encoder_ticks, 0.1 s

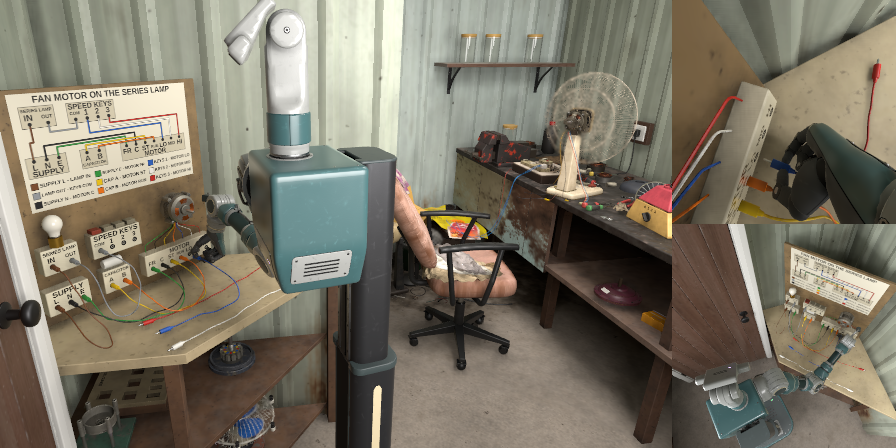R joints -12 32 73 77 30 -86 95, 200 -713 855, 76 1 -65, -60 -38 -71, 2, tips 17 34 106, 18 56 108, 7 45 63, -10 43 57, -22 42 51. Torso joints 771. Base. Camera 248 788 1520, -31 -88 -35, -94 34 0
1909,2408,2879,2928,2389,1064,3126,2,17,34,106,18,56,108,7,45,63,-10,43,57,-22,42,51,771,0,0,2048

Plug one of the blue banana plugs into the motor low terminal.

1908,2417,2883,2912,2407,1084,3088,0,18,39,105,19,51,106,7,45,64,-10,43,57,-21,41,51,771,0,0,2048
